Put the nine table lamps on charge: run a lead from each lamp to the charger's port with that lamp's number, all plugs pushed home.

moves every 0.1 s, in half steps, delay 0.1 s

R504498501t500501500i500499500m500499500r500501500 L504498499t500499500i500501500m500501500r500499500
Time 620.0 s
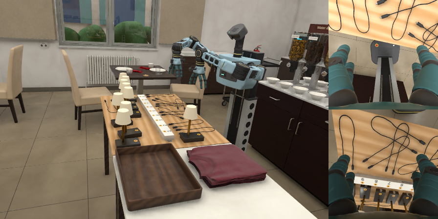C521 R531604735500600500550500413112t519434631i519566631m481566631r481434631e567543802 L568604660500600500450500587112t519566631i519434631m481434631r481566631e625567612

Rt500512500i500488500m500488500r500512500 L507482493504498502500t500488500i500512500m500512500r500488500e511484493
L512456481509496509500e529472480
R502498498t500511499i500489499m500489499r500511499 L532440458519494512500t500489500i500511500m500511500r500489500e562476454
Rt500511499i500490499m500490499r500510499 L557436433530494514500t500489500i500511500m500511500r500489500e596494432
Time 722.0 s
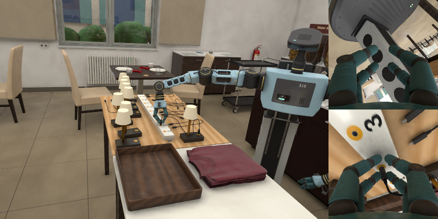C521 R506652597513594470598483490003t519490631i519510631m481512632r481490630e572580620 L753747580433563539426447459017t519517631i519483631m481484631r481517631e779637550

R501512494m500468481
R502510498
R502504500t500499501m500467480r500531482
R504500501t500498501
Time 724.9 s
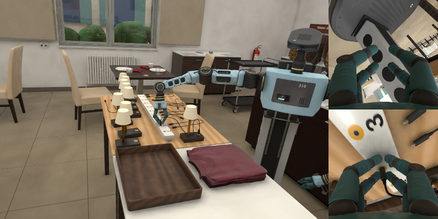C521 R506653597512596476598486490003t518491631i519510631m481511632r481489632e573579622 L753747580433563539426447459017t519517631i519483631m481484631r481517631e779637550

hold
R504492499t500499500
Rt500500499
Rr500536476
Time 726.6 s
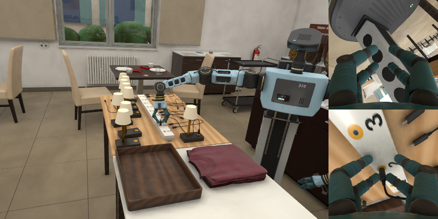C521 R506652596512597477598486490038t518473630i519527631m481512625r481487626e573579622 L753747580433563539426447459017t519517631i519483631m481484631r481517631e779637550

R500496502m500503501r500499501
R499488504t501493501m500505502r500496502
R497464508t501495501m500507503r500494503
R496434514500498500500t500501500m500510504r500489504
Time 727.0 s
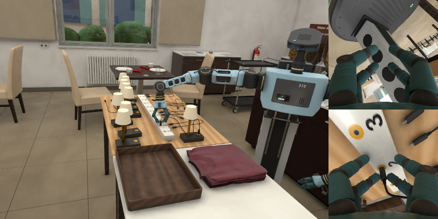C521 R506651597512597477598486490045t519466632i519527631m481516627r481485627e573579623 L753747580433563539426447459017t519517631i519483631m481484631r481517631e779637550

R498398516508496501500t500506500m500509504r500489504
R504378515518492502500t500507500m500507503
R509384509530484504500t500505499m500504501
R514404504537478507500t500506499i500495500m500496500r500504500
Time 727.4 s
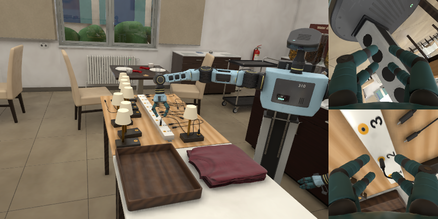C521 R506637599512598482599487492040t519471632i519527631m481526631r481475631e574577626 L753747580433563539426447459017t519517631i519483631m481484631r481517631e779637550

R516432498543472508500t500506500
R519452494543466508500i500495500
R521466493543464508500t500502499i500496499m500496499r500504499
R523474493541462509500t500509497i500486496m500486496r500514496
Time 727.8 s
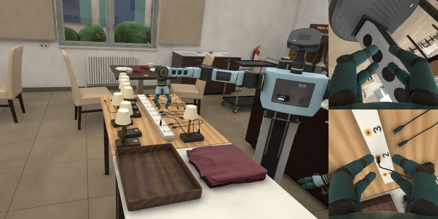C521 R508626600509599505599491505029t519477631i519522631m481522631r481478631e574576626 L753747580433563539426447459017t519517631i519483631m481484631r481517631e779637550

R525478493539462511500t500501500i500499500m500500501r500500501
R525480493539460513500m500503501r500497501
R525484493537460513500
R525486495534460515500
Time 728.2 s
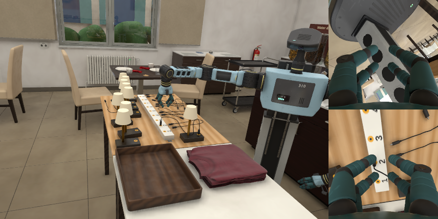C521 R511623599501597525597493522022t519480631i519518630m481518631r481482631e574576627 L753747580433563539426447459017t519517631i519483631m481484631r481517631e779637550

R527488495532460516500
R527488495532458518500e511508526
R527488495532458518500e513510528 Le500500500
R529490498530458520500
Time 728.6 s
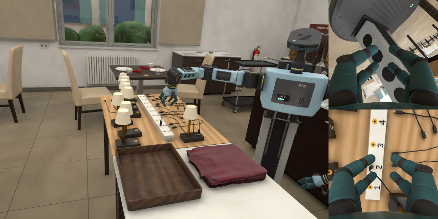C521 R514621598482589543589496545025t519479631i519520631m481521631r481479631e576577632 L753747580433563539426447459017t519517631i519483631m481484631r481517631e780637550

R529492498527458522500
R530496500527458524500
R530496500525458523500
R530498500523458525500
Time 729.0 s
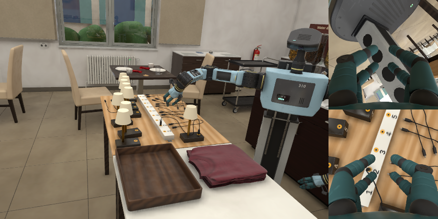C521 R518619598461578550577498564025t519479631i519520631m481521631r481479631e579577637 L753747580433563539426447459017t519517631i519483631m481484631r481517631e779637550

R530500502521458525500e531478542
R530500504519456527500e533470543
R530502504519456527500
R529504506516456528500
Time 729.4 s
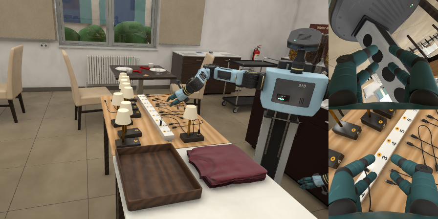C521 R522619599442566547563499578025t519479631i519521631m481521631r481479631e583575643 L753747580433563539426447459017t519517631i519483631m481484631r481517631e778637551

R529508506515454528500
R529512508511454528500
R529516508509452525500
R527518510507452525500
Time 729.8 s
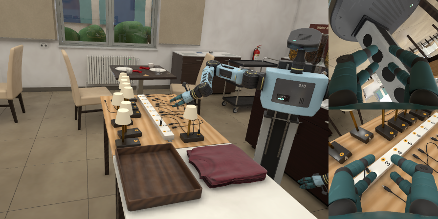C521 R526620599420550533539500592026t519479631i519521631m481521631r481479631e592569652 L753747580433563539426447459017t519517631i519483631m481484631r481517631e779637550

R525520509505450523500
R523524511503450523500e551448529
R519528511501448520500e548450522
R517534510502448518500e542458520
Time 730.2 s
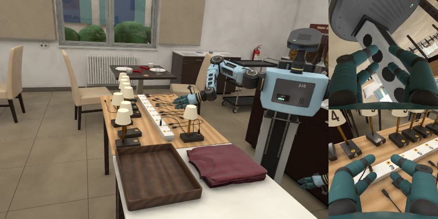C521 R529623600409539515516500599026t519479631i519521631m481521631r481479631e598564656 L753747580433563539426447459017t519517631i519483631m481484631r481517631e779637550

R515542512500446514500e540476517
R512550514498446512500e525478509
R510564513499444508500e504484499
R506574513499444504500
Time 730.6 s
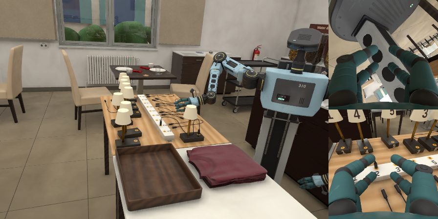C521 R531629602406529485484500599026t519479631i519521631m481521631r481479631e604558658 L753747580433563539426447459017t519517631i519483631m481484631r481517631e779637550

R503584510502446498500
R501588508503452494500
R499582508505460493500
R499570504505470491500
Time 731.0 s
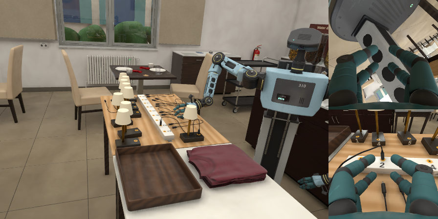C521 R531642603414529459457500590026t519479631i519521631m481521631r481479631e600561657 L753747580433563539426447459017t519517631i519483631m481484631r481517631e778637551

R500546502505480493500
R500524500
R500508500
hold
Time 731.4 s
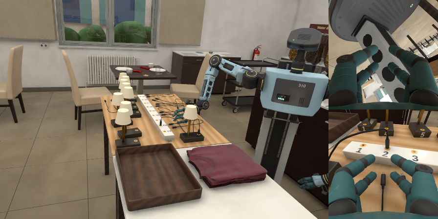C521 R531650603420533450447500585026t519479631i519521631m481521631r481479631e597563655 L753747580433563539426447459017t519517631i519483631m481484631r481517631e778637551

hold
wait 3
R498500498
hold
hold
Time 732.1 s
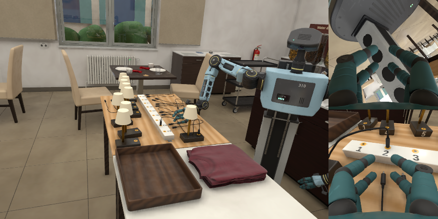C521 R531650603420533450447500585026t519479631i519521631m481521631r481479631e597563655 L753747580433563539426447459017t519517631i519483631m481484631r481517631e778637551

hold
hold
R500516498500506500500e492518497
R501534496500512500500e485532494
R501544496e474536484
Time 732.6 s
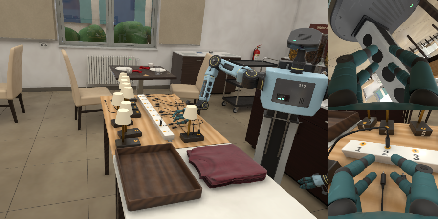C521 R531652603419533452449500586026t519479631i519521631m481521631r481479631e596565654 L753747580433563539426447459017t519517631i519483631m481484631r481517631e779637550

R501542496e467530476
R500534498e465518471
R502524500500502500500e471512474
R502516500
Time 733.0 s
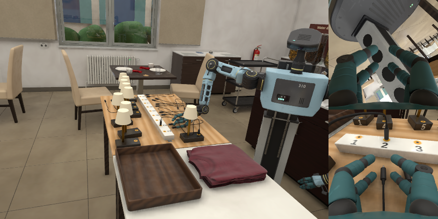C521 R531658603417533454452500588026t519479631i519521631m481521631r481479631e590569651 L753747580433563539426447459017t519517631i519483631m481484631r481517631e779637550

hold
hold
Rt500505500i500495500m500495500r500505500
hold
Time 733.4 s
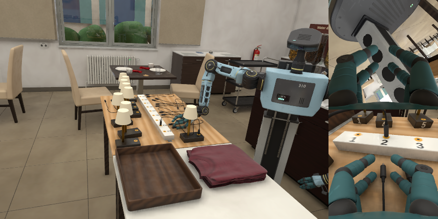C521 R531659603417533455452500588024t519480631i519520631m481521631r481480631e589569649 L753747580433563539426447459017t519517631i519483631m481484631r481517631e779637550

Rt500505500i500495500
Rt500505500i500495500m500495500r500505500
Rt500505500i500495500m500495500r500505500
Rt500505500i500495500m500495500r500505500
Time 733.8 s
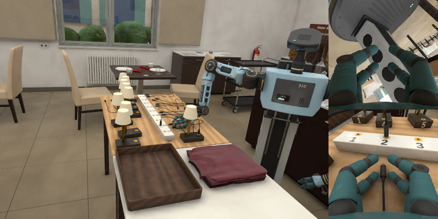C521 R531659603417533455452500588011t519487631i519514631m481515631r481485631e589569650 L753747580433563539426447459017t519517631i519483631m481484631r481517631e779637550

Rt500505500i500495500m500495500r500505500
Rt500505500i500495500m500494500r500503500
Rt500505500i500495500m500499500r500500499
Rt500505500i500495500m500500499r500500499
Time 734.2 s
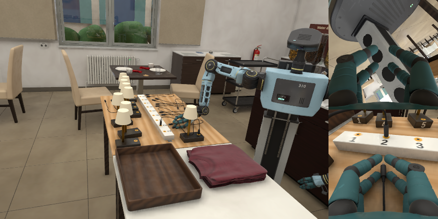C521 R531659603417533455452500588000t519493631i519508631m481513632r481487632e589569650 L753747580433563539426447459017t519517631i519483631m481484631r481517631e779637550

R500498498t499500500i500500499m500496499r500503499
R500488498i500501499m500496499
R500474500t500497499i500502499
R500456500t500497500i500502500m500497499
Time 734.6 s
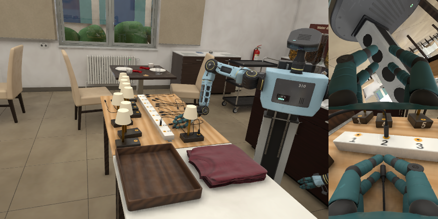C521 R531658603417533455452500588000t518493631i519508631m481513632r481487632e590569650 L753747580433563539426447459017t519517631i519483631m481484631r481517631e779637550

R500444500
R502454498t500499500m500497499r500504499
Rm500496499r500505499
Rr500506499
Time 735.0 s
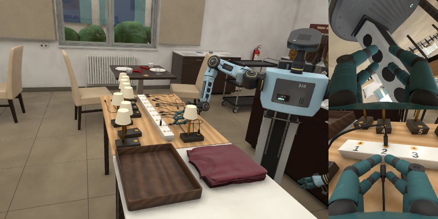C521 R531651603417533455452500588003t518490631i519510631m481513632r481487632e594564653 L753747580433563539426447459017t519517631i519483631m481484631r481517631e779637550

Rm500495498
Rr500506498
Rm500494498r500506498
Rm500493498r500507498
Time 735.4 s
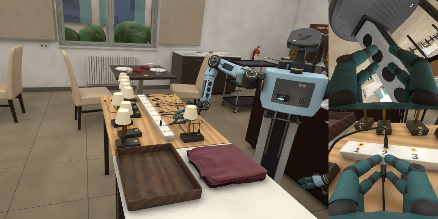C521 R531650603417533455452500588003t518490631i519510631m481513632r481488632e595563653 L753747580433563539426447459017t519517631i519483631m481484631r481517631e779637550

hold
Rm500492497r500508497
R502500500
Rm500491497
Rr500509496
hold
Rm500490496
Rr500509496
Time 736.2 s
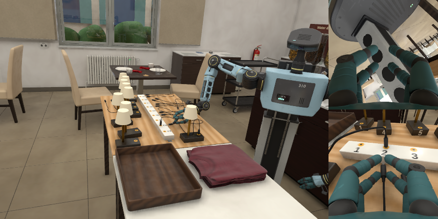C521 R531651603417533455452500588003t518490631i519510631m481513632r481488632e595563653 L753747580433563539426447459017t519517631i519483631m481484631r481517631e779637550

Rm500489495r500510496
R503486492502498496500
R506462483505498491500m500488495
R508436473510494483500r500511495
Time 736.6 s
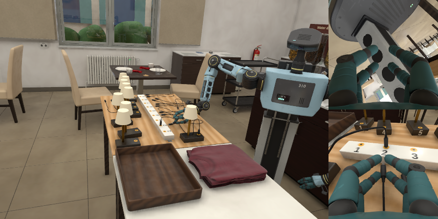C521 R531650603417533455452500588003t518490631i519510631m481512632r481488632e595562653 L753747580433563539426447459017t519517631i519483631m481484631r481517631e779637550

R507416465516486474500
R501414462520478468500m500487495r500512495e557408499
R493420463522472467500e551422495
R484434466524470467500e539448497
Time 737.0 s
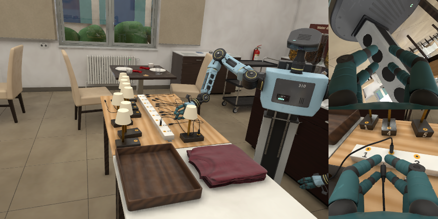C521 R532640598425546453447500585003t518490631i519510631m481512632r481488631e602550654 L753747580433563539426447459017t519517631i519483631m481484631r481517631e779637550

R478446471526468467500m500486495r500513495
R474456470528466469500
R471464472528464473500m500486494
R470472470527462475500m500486494r500514494
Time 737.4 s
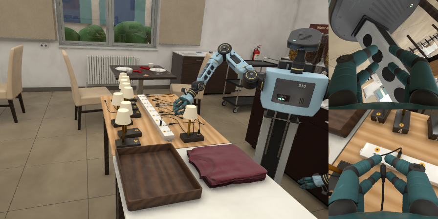C521 R529630592446567450432500573003t518490631i519510631m481512632r481488632e606545654 L753747580433563539426447459017t519517631i519483631m481484631r481517631e779637550

R470478468527462477500
R470482464527462477500m500485493r500515494
R471486462529462480500
R473490460531462482500
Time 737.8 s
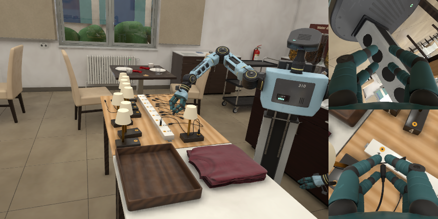C521 R524627587466580452418500557003t518490631i519510631m481511632r481488632e599551652 L753747580433563539426447459017t519517631i519483631m481484631r481517631e779637550

R473494460530460484500m500485493r500516493
R475496460532460486500
R477498461532462488500r500517493
R479500461534462490500m500484493
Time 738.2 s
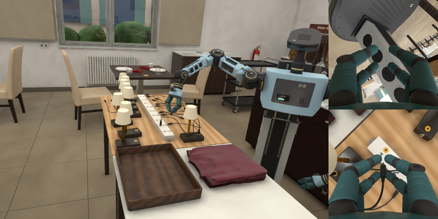C521 R520627581483590461407499538003t518490631i519510631m481511632r481488632e588555644 L753747580433563539426447459017t519517631i519483631m481484631r481517631e779637550

R481502463535462492500r500518492
R484504466535464492500
R486506466537464495500m500484492
R488510468539466497500r500519492
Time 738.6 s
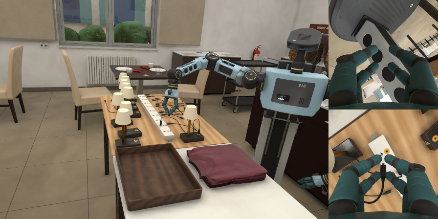C521 R517627576495597476402499518003t518490631i519510631m481511632r481488632e579562633 L753747580433563539426447459017t519517631i519483631m481484631r481517631e779637550

R487512472538466499500m500483492
R491516475540468501500r500519491
R493518479542468503500r500519491
R494522481542470505500r500520491
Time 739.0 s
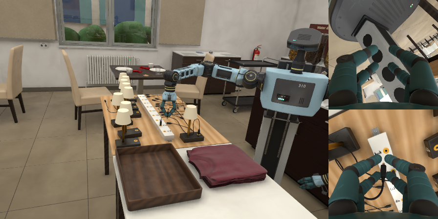C521 R515629572499600496400499498003t518490631i519510631m481511631r481488632e573574623 L753747580433563539426447459017t519517631i519483631m481484631r481517631e779637550

R496526483543470508500
R496532485543472510500m500482491r500520490
R498536488541474509500
R499542492535478511500r500521490
